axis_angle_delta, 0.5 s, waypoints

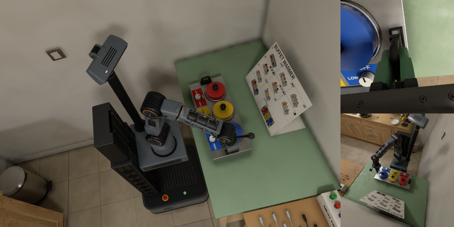R 413 -182 1004, 17 2 -99, 3 -100 -1, 12. Base. Camera 221 -650 2240, -5 51 -86, 97 -20 -17

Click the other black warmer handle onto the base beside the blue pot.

position: 0.0 -0.1 -1.2; rotation: 0.01 0.14 -0.99 0.5; gripper: 0.0
base: 0.0 0.0 0.0
